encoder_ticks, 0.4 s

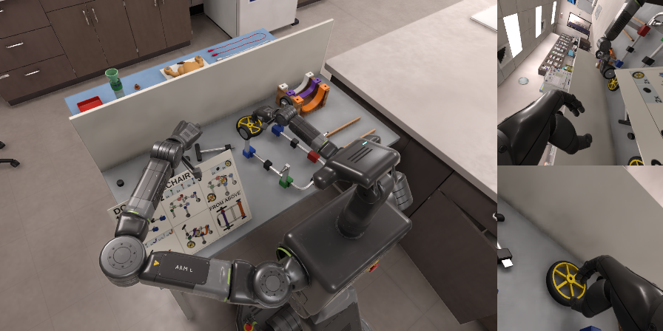R joints 45 23 -25 61 28 -47 8, 687 -286 77, 24 2 -97, 97 5 24, 32, tips 15 23 124, 23 70 125, 6 70 126, -10 40 66, -22 39 60. L joints 104 51 -98 100 95 -30 -30, 568 127 341, 56 -10 -82, -25 93 -29, 43, tips 15 -18 124, 24 -75 125, 7 -76 126, -10 -40 66, -21 -39 60. Torso joints 389. Base. Camera -118 404 1179, 46 -37 -81, -59 -81 3
2556,2311,1768,2743,2366,1511,2134,32,15,23,124,23,70,125,6,70,126,-10,40,66,-22,39,60,3229,2623,933,3185,3134,1707,1701,43,15,-18,124,24,-75,125,7,-76,126,-10,-40,66,-21,-39,60,389,0,0,2048

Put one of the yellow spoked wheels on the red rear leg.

2572,2301,1759,2701,2383,1506,2111,32,15,23,124,23,71,125,6,70,125,-11,40,66,-21,38,60,3229,2623,933,3185,3134,1707,1701,43,16,-18,124,23,-75,125,7,-76,126,-10,-41,65,-21,-39,59,389,0,0,2048
